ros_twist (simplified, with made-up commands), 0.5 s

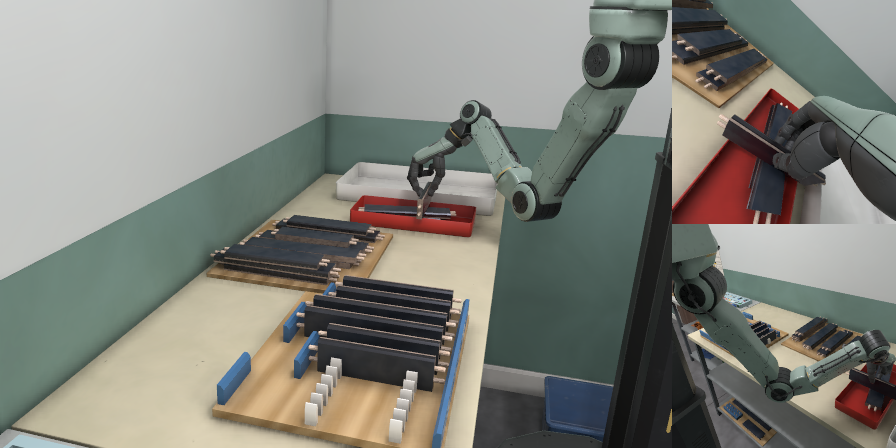R 467 -411 924, 0 0 -100, 100 -10 0, 10, tips 20 43 148, 31 72 150, 8 72 149, -13 48 75. Base. Camera 416 1432 1443, 16 -93 -33, -98 -18 2

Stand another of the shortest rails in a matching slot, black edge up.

twist: {linear: {x: 0.001, y: 0.021, z: 0.020}, angular: {x: 0.00, y: -0.01, z: 0.03}}
gripper: {position: 0.000}
thumb: {thumb_x: -0.002, thumb_y: -0.014, thumb_z: 0.007}
index: {index_x: 0.000, index_y: 0.005, index_z: 0.002}
middle: {middle_x: 0.001, middle_y: 0.004, middle_z: 0.003}
ring: {ring_x: 0.000, ring_y: 0.003, ring_z: -0.009}
cmd_vel: {linear: {x: 0.000, y: 0.000}, angular: {z: 0.000}}
